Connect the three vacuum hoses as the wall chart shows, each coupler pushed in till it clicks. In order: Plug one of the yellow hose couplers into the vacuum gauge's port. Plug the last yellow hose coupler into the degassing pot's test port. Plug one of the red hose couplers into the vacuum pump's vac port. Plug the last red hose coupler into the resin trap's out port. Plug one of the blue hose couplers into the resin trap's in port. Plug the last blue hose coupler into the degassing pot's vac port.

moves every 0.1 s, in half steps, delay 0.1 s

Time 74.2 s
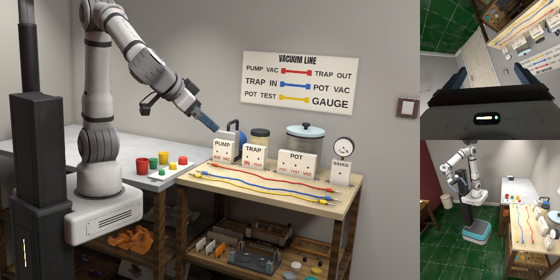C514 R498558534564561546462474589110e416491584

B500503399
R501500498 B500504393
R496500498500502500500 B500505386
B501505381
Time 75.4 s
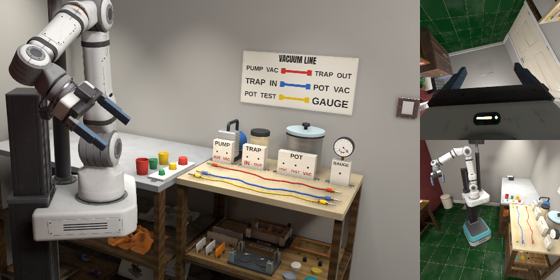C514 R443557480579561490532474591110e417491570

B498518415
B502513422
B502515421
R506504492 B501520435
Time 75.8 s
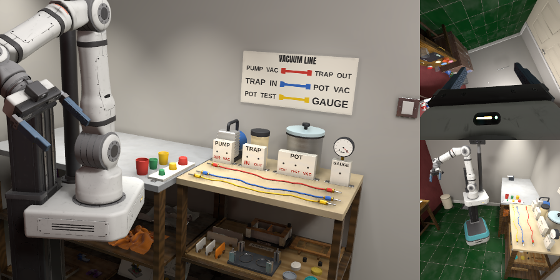C514 R422558471574562474550474582110e414491567

B503518440
B504517445
R508508486502498501500 B503520454
B503521463
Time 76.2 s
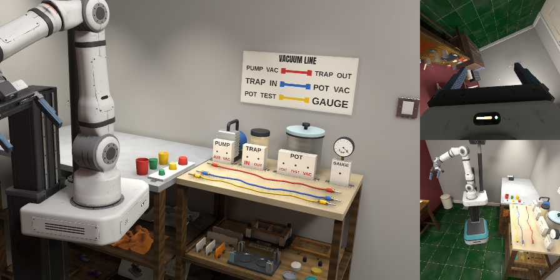C514 R408558468570562465561473575110e412491566

B505520472
R506502492
R503500499 B508521492
B515521503
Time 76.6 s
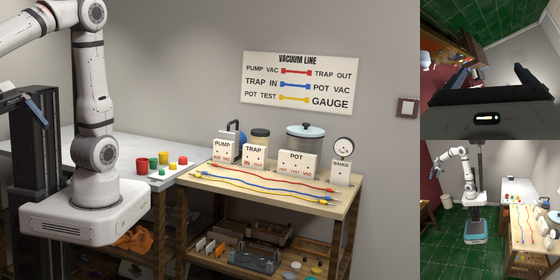C514 R402558469569562462563473573110e412491565

R504500500 B524521514
B534519517
B542518524
B549518534
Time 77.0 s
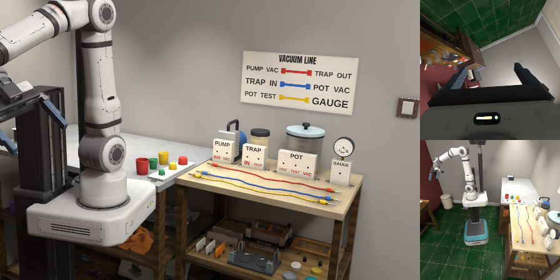C514 R418558469572561467558474577110e424491564

R504500500 B555517543
B560516549
B562515554
B563514559
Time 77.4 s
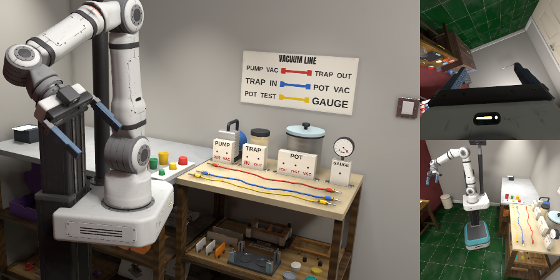C514 R453558468575562476548474584110e447491564

R500500500 B562514561
B559513559
B554511555
B549511548
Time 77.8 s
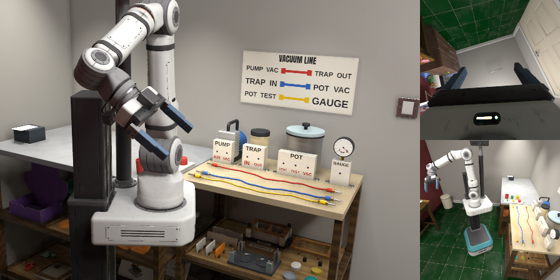C514 R494558473578562489534474590110e471491566

B543512539
B534511530
B525510518
R492500494 B516511505
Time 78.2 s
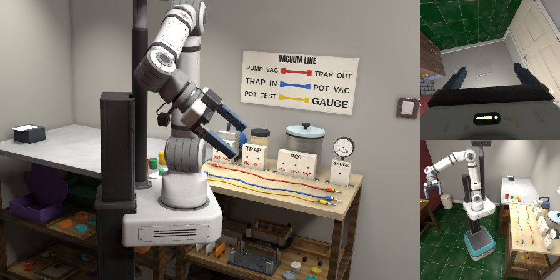C514 R521558480579562498523474594110e486491569

hold
hold
R496500498
hold
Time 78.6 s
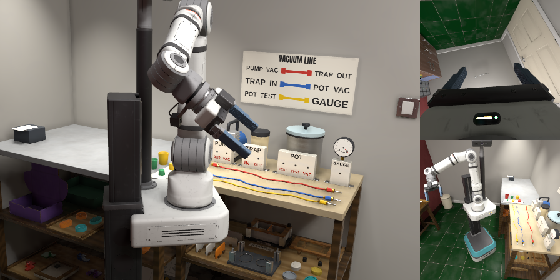C514 R523558480579562499522474594110e487491569

hold
R509506515502498501500 B500500500
R518512534504494502492
R535524565505488504500
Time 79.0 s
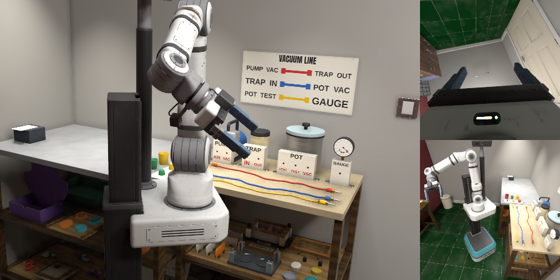C514 R524558482579562500521473594110e487491570

R549534589505480509475
R558542608504472517500
R559546615499464523470
R558548617489454530500
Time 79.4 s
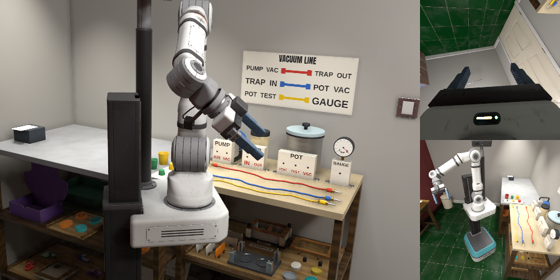C514 R534566500572568513509472596085e487491581

R555548615483446534474
R549548608476440535500
R546546601470434533479
R545546596465428531500
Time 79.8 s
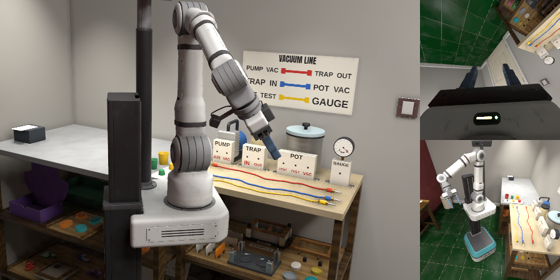C514 R545575523546585525477484596050e481492588

R546544594464426528491
R547544592463424521500
R549542589462422516500
R551542588462420512500
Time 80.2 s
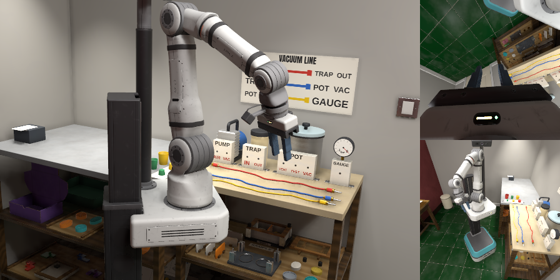C514 R554585543518597518433499574036e475493583

R554542587463420510500
R556544587465420506500
R560544587463422504500
R562546588465422500500
